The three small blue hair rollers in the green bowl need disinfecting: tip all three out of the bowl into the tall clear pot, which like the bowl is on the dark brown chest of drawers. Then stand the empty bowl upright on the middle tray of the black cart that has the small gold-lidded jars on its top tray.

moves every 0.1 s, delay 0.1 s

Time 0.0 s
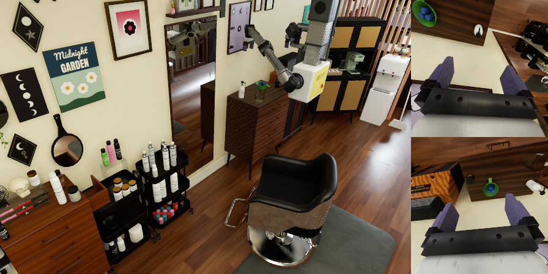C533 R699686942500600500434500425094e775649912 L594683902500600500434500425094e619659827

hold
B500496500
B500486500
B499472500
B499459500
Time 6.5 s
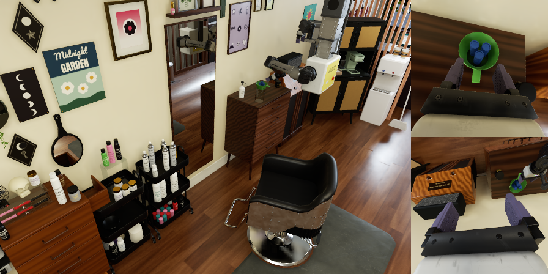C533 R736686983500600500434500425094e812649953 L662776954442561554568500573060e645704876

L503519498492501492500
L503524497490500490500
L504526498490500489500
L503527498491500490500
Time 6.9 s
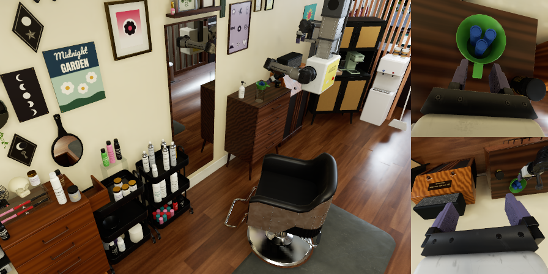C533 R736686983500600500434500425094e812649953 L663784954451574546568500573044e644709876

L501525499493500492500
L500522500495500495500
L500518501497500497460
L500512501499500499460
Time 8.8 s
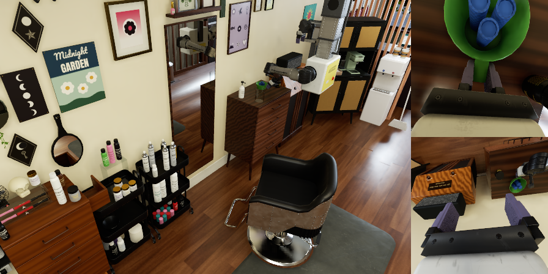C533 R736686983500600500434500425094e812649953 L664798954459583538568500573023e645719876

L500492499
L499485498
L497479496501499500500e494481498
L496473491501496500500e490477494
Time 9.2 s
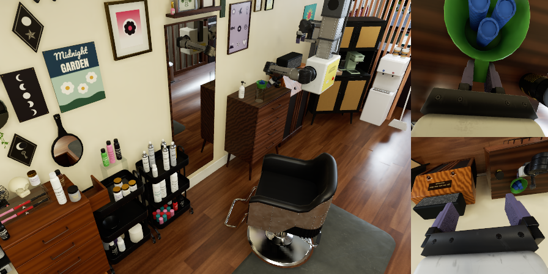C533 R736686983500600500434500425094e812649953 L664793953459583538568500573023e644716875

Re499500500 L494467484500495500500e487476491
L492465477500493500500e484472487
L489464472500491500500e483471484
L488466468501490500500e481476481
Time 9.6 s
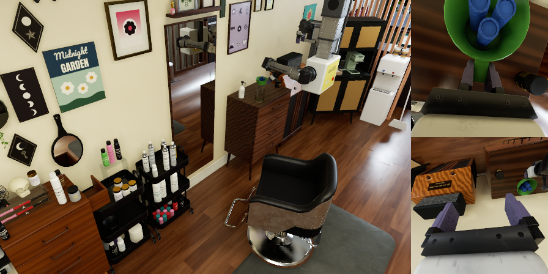C533 R736686983500600500434500425094e812649953 L661779945456583535561499579023e638705871

L488469466503489500500e480479478
L488475468506489499500e480482476
L489480469509490499500e480486474
L490483470512491499500e480491473
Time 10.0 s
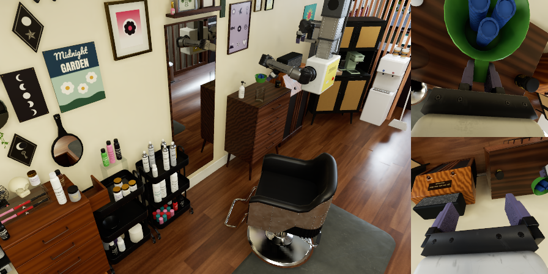C533 R736687983500600500434500425094e812649953 L656766931452581533548493587023e630696861

L490488472514492498500e480496472
L490491474515493498500
L491493476515494499500
L493494479513494499500
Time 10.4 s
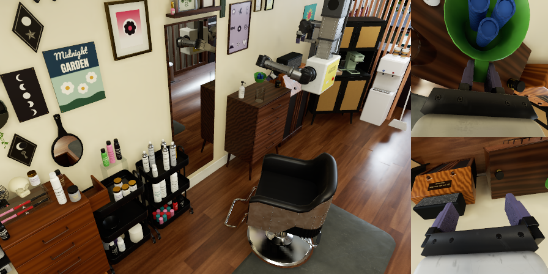C533 R736686983500600500434500425094e812649953 L652761918449574545538472588023e621693849

L495495483511495499500
L496496489508497499500
L497497493505498500500
hold
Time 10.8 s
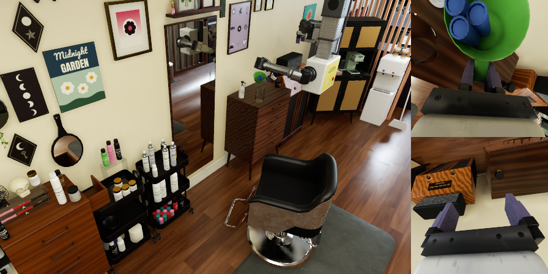C533 R736686983500600500434500425094e812649953 L650759912447567552531459585023e616695841

L500500499
hold
hold
L500501499502500500500
L500503498505500500500
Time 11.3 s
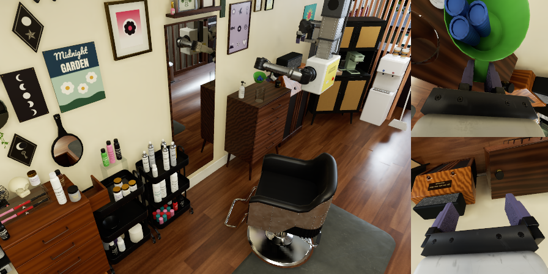C533 R736686983500600500434500425094e812649953 L650759911447567552531458585023e616696840

L500505495509500500500
L500507493512500500500
L500507492515500500500
L500506491518500500500
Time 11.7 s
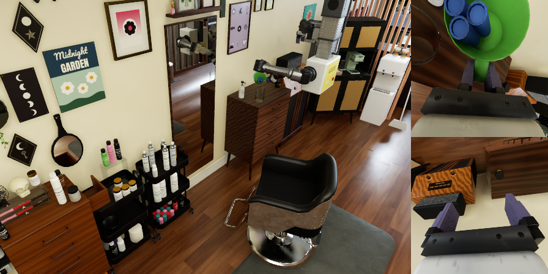C533 R736686983500600500434500425094e812649953 L650761909447558562531445578023e613703836

L500504491519500500500
L501502492519500500500
L500500493519500500500e497520489
L500499493519500500500e498517491
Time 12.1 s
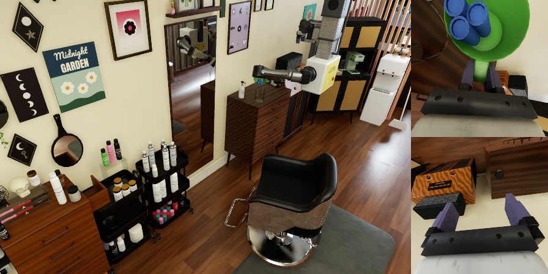C533 R736686983500600500434500425094e812649953 L650763905447541574531428562023e611711831

L500498494518500501500e499520491
L500499495518500500500
L500498495519500500500e500530484
L500497495519500500500e501532483
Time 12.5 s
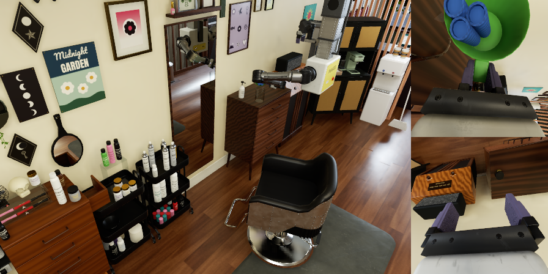C533 R736686983500600500434500425094e812649953 L650762903447519583531413540023e611720826

L499497494519500500500e502528484
L500496495519500500500e504530484
L500497494519500500500e505527486
L500498493519500500500e506527486
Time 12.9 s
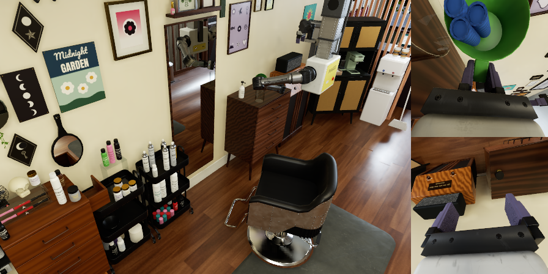C533 R736686983500600500434500425094e812649953 L650761900447495584531406513023e612733819

L500498494519500501500e507527486
L500498494518500501500e507522491
L500498494516500500500e506516496
L500499495514500500500e506516495
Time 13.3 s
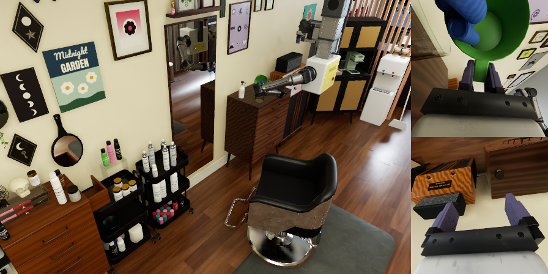C533 R736686983500600500434500425094e812649953 L650760897447471580531406486023e614744814

L500499496510500500500e506515493
L500499497506500500500e504510493
L499500499503500500500
hold
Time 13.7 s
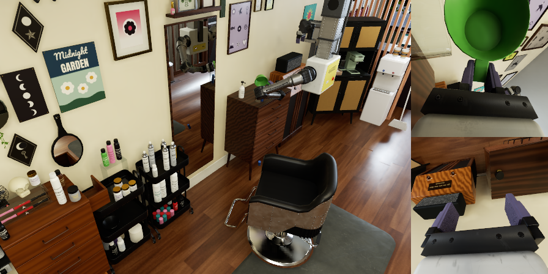C533 R736686983500600500434500425094e812649953 L650760895447459574531409471023e617750811

hold
L501499500
hold
hold
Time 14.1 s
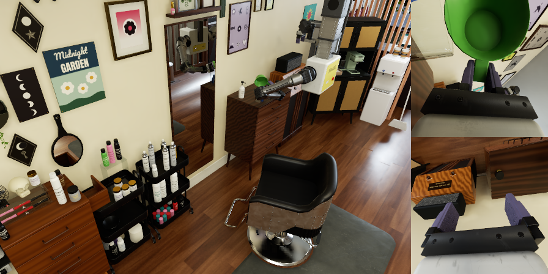C533 R736686983500600500434500425094e812649953 L650760895447458574531410471023e617750811

hold
hold
hold
hold
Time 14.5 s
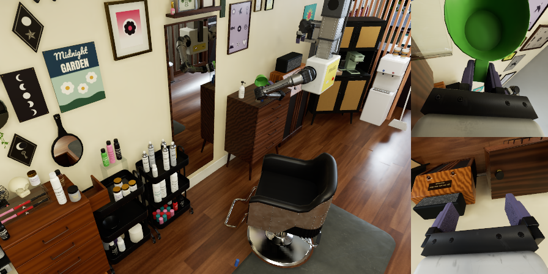C533 R736686983500600500434500425094e812649953 L650760895447458574531410471023e617750811

hold
hold
hold
hold
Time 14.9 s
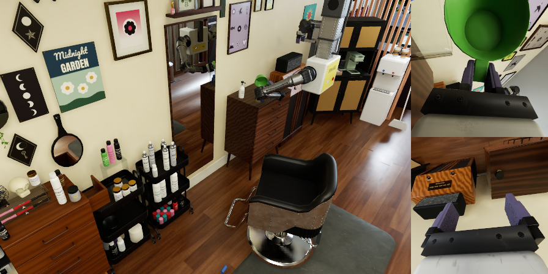C533 R736686983500600500434500425094e812649953 L650760895447458574531410471023e617750811

hold
hold
hold
hold
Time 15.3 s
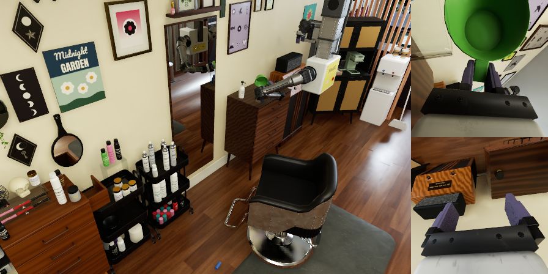C533 R736686983500600500434500425094e812649953 L650760895447458574531410471023e617750811

hold
hold
hold
hold
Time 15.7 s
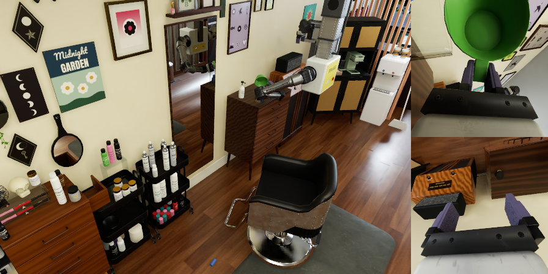C533 R736686983500600500434500425094e812649953 L650760895447458574531410471023e617750811

hold
hold
hold
hold
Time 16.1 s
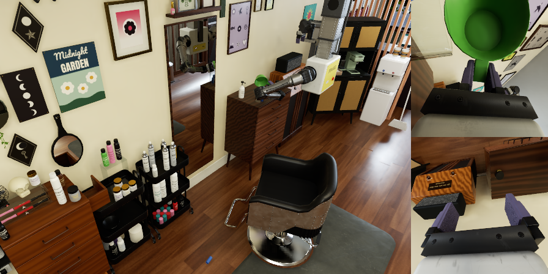C533 R736686983500600500434500425094e812649953 L650760895447458574531410471023e617750811

hold
hold
hold
hold
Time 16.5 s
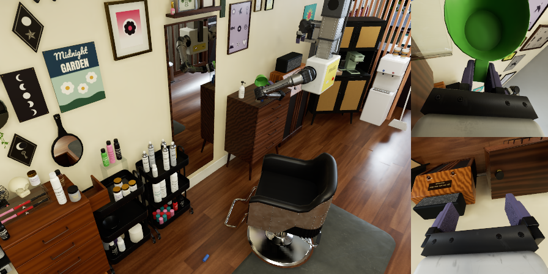C533 R736686983500600500434500425094e812649953 L650760895447458574531410471023e617750811

hold
hold
hold
hold
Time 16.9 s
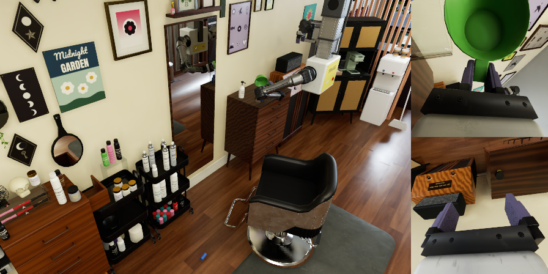C533 R736686983500600500434500425094e812649953 L650760895447458574531410471023e617750811

hold
hold
L500498503496500500500
L500496507492500500500
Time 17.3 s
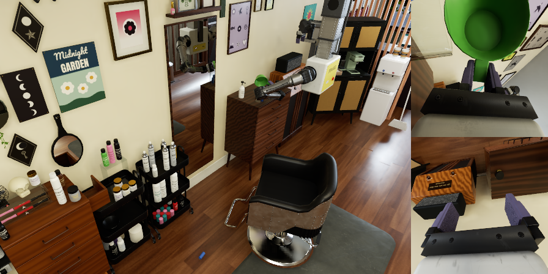C533 R736686983500600500434500425094e812649953 L650760895447458574531410471023e617750811

L500493511486500501500
L500492514480501502500
L498491513475503504500
L496492508472505507500e485461498
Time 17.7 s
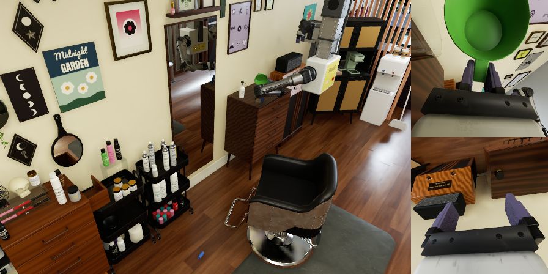C533 R736686983500600500434500425094e812649953 L650757901448477582532406494023e613742812

L493495500472508511500e484455489
L491498494473510513500e486454481
L490500489474512515500e489453476
L490500487474513515500e491449475
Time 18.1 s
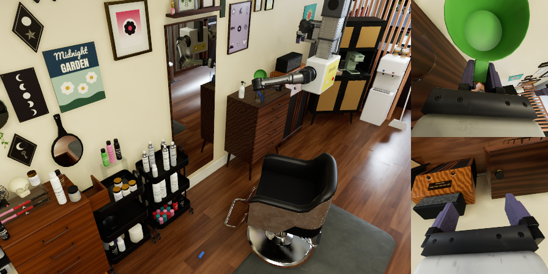C533 R736686983500600500434500425094e812649953 L647755900461507592549417527023e607722805

L489501486474513515500e495451476
Re500500500 L488501485474513516500e499458474
L488501484474513516500e501464474
L488501484474513516500e503467479
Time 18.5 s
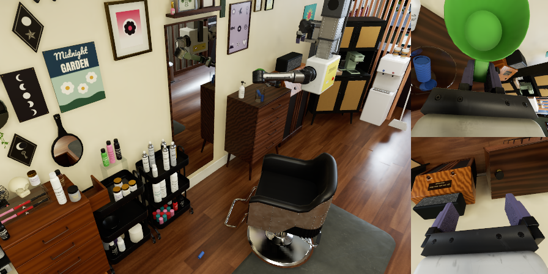C533 R736686983500600500434500425094e812649953 L642756894474536590573447543023e606703794

L488501484474513516500e504469484
L488501484474513515500e505470490
L489501485477512514500e505474495
L490501488481510512500e504481498
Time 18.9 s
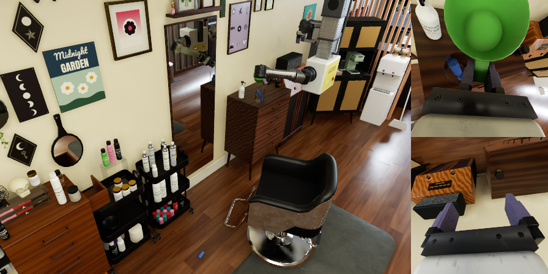C533 R736686983500600500434500425094e812649953 L637756887479561577588478541023e608693789

L493501491485507509500e502490499
L495500494490505506500e501497499
hold
hold
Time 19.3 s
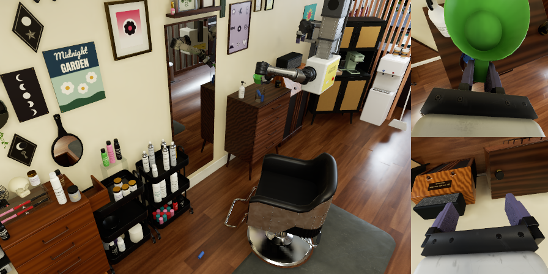C533 R736686983500600500434500425094e812649953 L634756883478574564594499533023e609687788

hold
hold
B500502500
B500506501
B500511502
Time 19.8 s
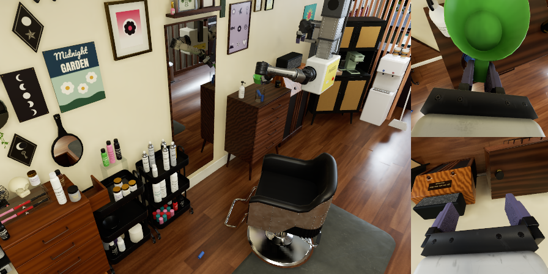C533 R736686983500600500434500425094e812649953 L634756883478574563595500533023e609687788

B500517503
B501523503
B501528504
B501534505
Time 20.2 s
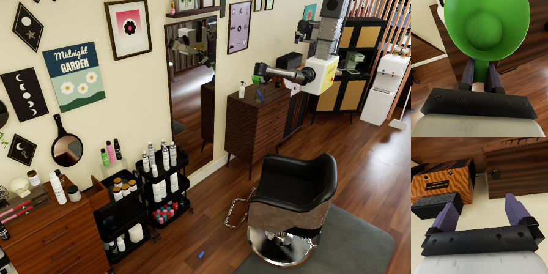C533 R731686977500600500434500425094e806649948 L629756877478574563594500533023e605687782

L500500498 B501539506
B502544506
B503548507
B502552508
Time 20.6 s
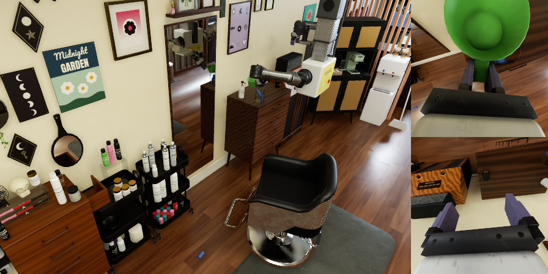C533 R717686965500600500436500423094e793649937 L617756862477574563594500535023e594688767

B503556509
B504560509
B504563509
B505565510
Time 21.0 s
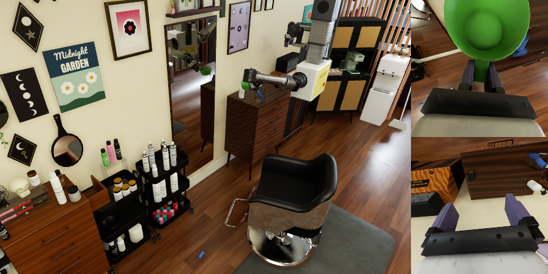C533 R696686947500600500438500422094e773649920 L599756842475574562593500537023e579688745

B506568510
B507570510
B507571511
B507572511
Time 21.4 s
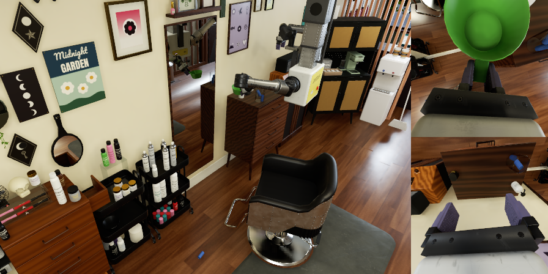C533 R671686924500600500440500420094e749649900 L577756816473574561592500540023e560688720

B508573511
B509572511
B510571511
B511570511
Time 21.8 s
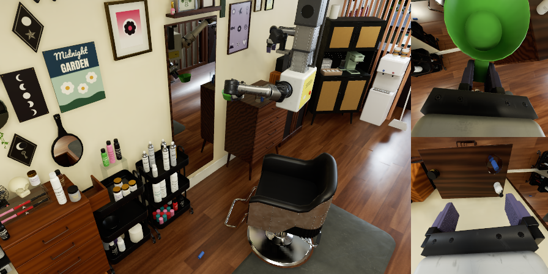C533 R644686899500600500443500418094e723649878 L554756788471574560590500543023e540688691

B510569510
B510567510
B511565510
B511562509
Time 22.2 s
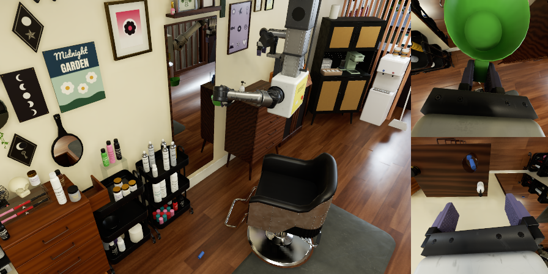C533 R619687876500600500446500416094e698649857 L532756762469574559589500546023e522688664

B511559509
B511556509
B510551508
B509546507
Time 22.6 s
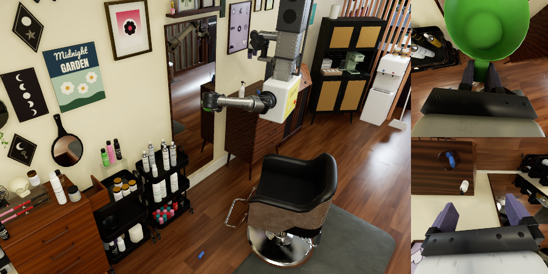C533 R596687855500600500448500415094e676649839 L513756739468574558587500549023e505688641

B509542506
B509538506
B507533505
B506527504
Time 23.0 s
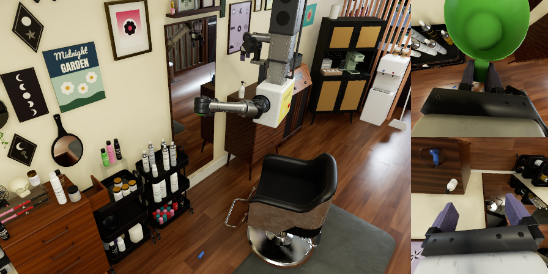C533 R580687840500600500450500414094e660649826 L499756722466574558586500550023e493688625

B505522503
B504516503
B503510502
B501505501
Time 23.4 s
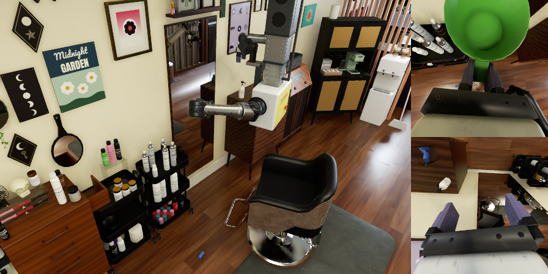C533 R571687832500600500451500413094e652649819 L492756713466574557586500551023e487688616

B500503500
B501506501
B503512502
B505518503
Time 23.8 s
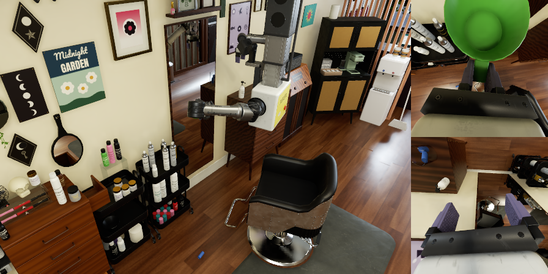C533 R569686830500600500451500413094e648649816 L490756711466574557586500552023e485688612

B506524503
B507529504
B508534505
B510539506
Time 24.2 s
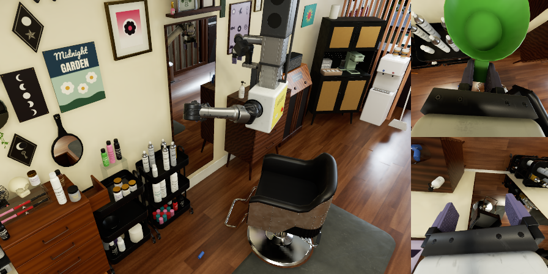C533 R562686823500600500452500412094e642649810 L483756703465574557585500552023e480688605

B511543506
B512548507
B514552507
B515555508
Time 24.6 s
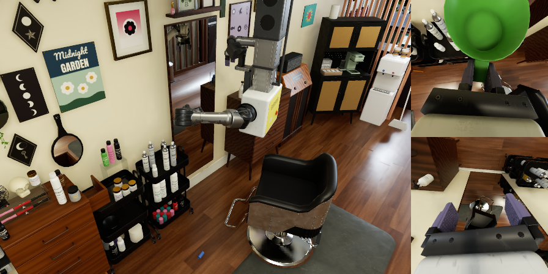C533 R546686808500600500453500412094e626649796 L470756686464574556584500554023e468688588

B516558509
B517561509
B519563509
B520565510
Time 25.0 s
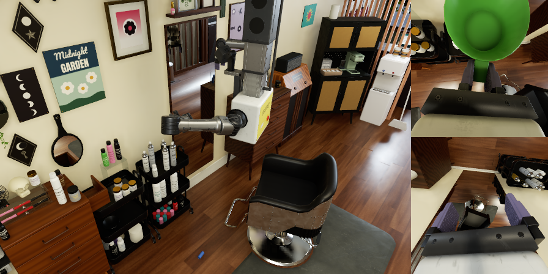C533 R524686787500600500456500410094e605649778 L451756664462574555583500556023e452688566

B520568510
B522569510
B523569510
B523568510
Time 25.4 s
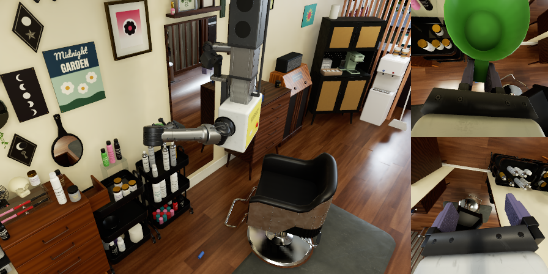C533 R499687763500600500459500409094e579649756 L430756637461574554581500559023e433688539

B523568510
B523568510
B524567510
B524565510
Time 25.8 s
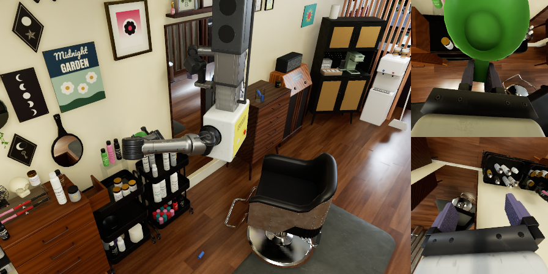C533 R473686738500600500461500408094e554649733 L408756610459574553579500561023e415688512

B524562510
B523559509
B522558509
B522554508
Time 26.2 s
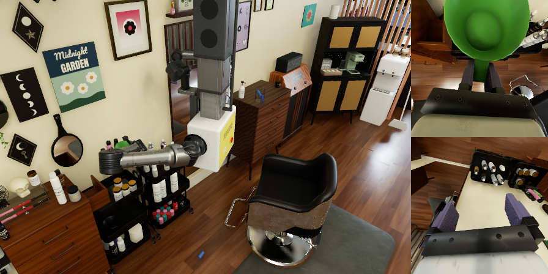C533 R445686712500600500464500407094e524649708 L385756582457574552577500564023e393688482

B521550508
B519546507
B518542506
B516538506
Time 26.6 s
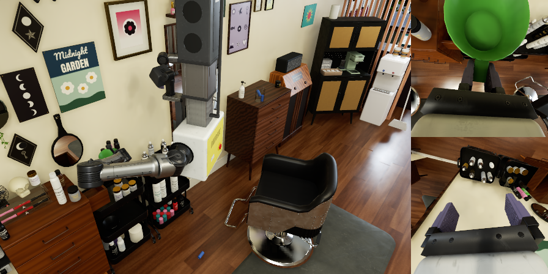C533 R428686695500600500466500406094e510649695 L370756564456574551576500565023e383688467

B514533505
B513528504
B511523504
B508518503
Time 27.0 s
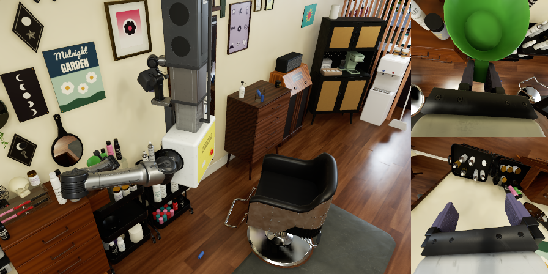C533 R414686681500600500468500405094e494649682 L358756549455574550575500567023e371688451

B505513502
B503507501
hold
hold
